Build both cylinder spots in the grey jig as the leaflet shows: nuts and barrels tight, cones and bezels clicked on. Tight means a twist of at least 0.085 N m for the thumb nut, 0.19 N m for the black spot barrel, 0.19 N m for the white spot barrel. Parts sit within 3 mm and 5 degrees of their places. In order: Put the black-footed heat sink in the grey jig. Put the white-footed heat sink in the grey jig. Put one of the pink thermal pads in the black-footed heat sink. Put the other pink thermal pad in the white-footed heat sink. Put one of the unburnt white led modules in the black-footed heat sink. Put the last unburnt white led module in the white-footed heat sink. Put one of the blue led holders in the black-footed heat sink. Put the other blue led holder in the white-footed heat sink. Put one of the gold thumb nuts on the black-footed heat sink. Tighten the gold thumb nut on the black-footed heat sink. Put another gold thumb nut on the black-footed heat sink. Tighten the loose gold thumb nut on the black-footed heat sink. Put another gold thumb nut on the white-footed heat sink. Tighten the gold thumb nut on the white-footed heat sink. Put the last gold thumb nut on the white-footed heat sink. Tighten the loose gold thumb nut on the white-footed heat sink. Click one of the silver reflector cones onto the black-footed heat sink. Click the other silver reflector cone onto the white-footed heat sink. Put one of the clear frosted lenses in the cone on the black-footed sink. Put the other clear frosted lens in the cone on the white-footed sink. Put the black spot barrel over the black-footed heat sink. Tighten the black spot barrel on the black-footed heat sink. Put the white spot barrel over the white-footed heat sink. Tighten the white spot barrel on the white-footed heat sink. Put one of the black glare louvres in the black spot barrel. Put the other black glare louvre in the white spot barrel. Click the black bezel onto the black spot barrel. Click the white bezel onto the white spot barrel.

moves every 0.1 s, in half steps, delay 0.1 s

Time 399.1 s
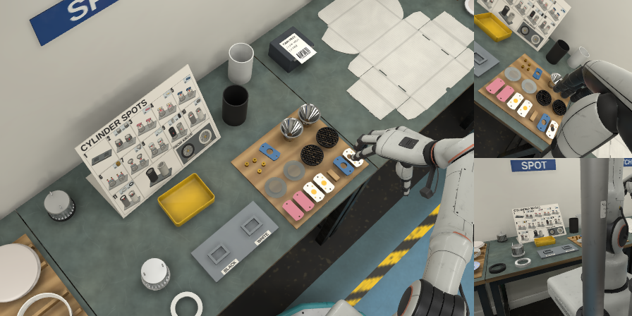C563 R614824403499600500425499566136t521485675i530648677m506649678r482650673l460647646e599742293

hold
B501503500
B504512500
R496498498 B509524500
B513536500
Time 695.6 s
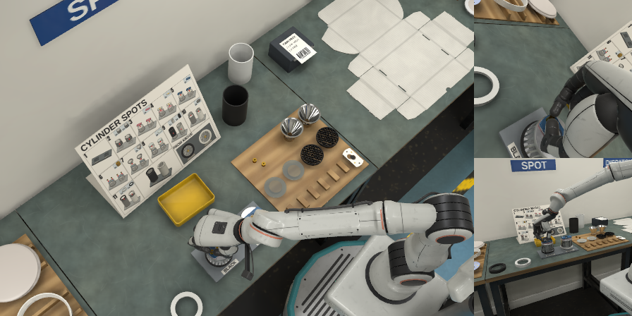C563 R499870359500600499406500534000t524552654i526579657m509564590r486559580l469559572e633778352

R503500499501558498500m500500499r500502499
R503500499502564501500
R503500499503574499500
R503500499503582499500
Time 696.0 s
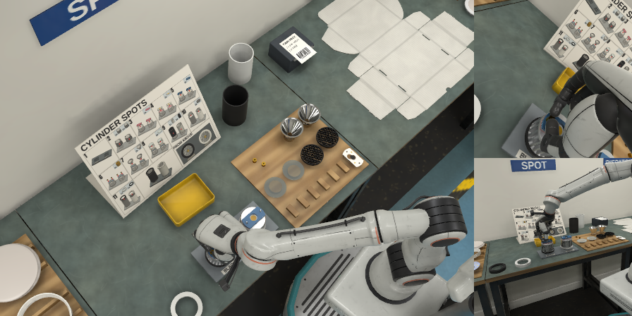C563 R500870359499600499431500572000t524552654i526579657m509564589r486561579l469559572e628779350

R502500496501588498500
R502500496501588498500
R502500496502588496500
R502500496502588496500
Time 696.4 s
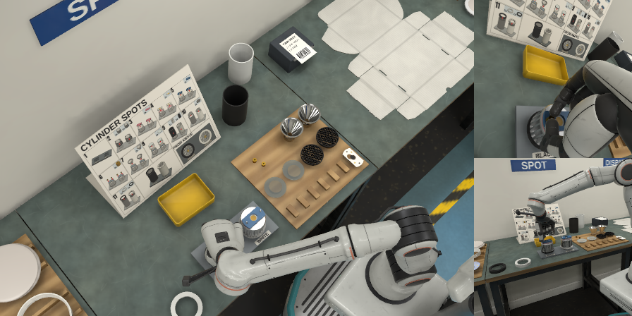C563 R500870359498600500490500600000t524552654i526579657m509564589r486561579l469559572e612783346

R499500497499588497500
R499500497499582497500
R501502498499552497500
Rt501506497i501493496
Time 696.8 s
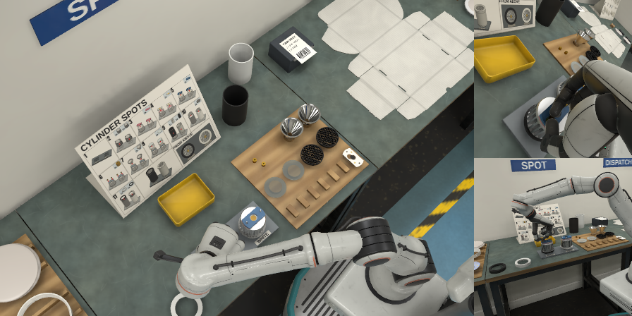C563 R500870358498600501550500587000t524552654i526579657m509564589r486561579l469559572e592793343

Rt500502499i500498499
Rt500499500i500501500
Rt500498500
Rt500497500i500502500
Ri500502500
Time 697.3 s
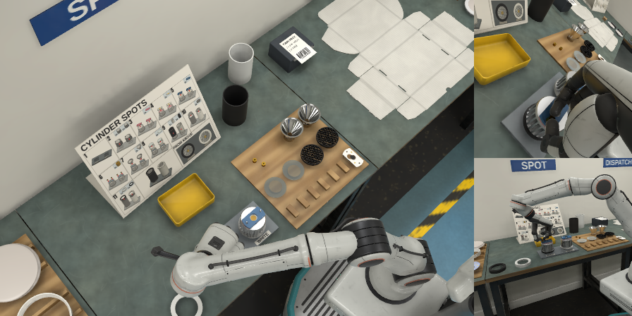C563 R500870358499600500552500585000t524551654i526580657m509564589r486561579l469559572e589795343

Rt500495501i499507500m500499503r500499502l500499502
Rt500497501i499507500m500499508
Ri499504500m500497510r500497508l500499506
Rm500499510r500498506l501499504
